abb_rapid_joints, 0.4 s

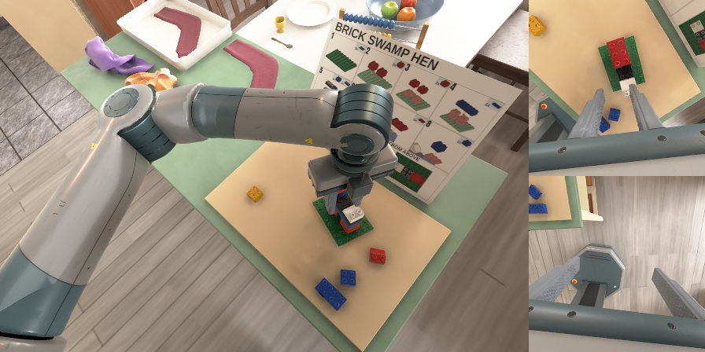R joints 113 37 -85 123 -64 96 -92, 449 -141 1127, 0 0 -100, 0 -100 0, 128. L joints 90 43 -83 95 -90 96 -58, 644 269 976, 0 0 -100, 94 -34 0, 44. Torso joints 680. Camera 444 119 1532, 17 47 -86, 82 -56 -15
T_ROB_R: MoveAbsJ [112.9,37.3,-84.7,122.7,-64.2,96.0,-92.4], vmax, fine, tool0;
T_ROB_R: g_MoveTo 128.0;
T_ROB_L: MoveAbsJ [89.9,43.4,-83.3,94.7,-89.8,96.3,-58.2], vmax, fine, tool0;
T_ROB_L: g_MoveTo 43.9;
Set_torso [680.4];

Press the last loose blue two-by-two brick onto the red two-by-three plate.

T_ROB_L: MoveAbsJ [85.5,38.3,-84.7,105.7,-92.8,93.1,-57.8], vmax, fine, tool0;
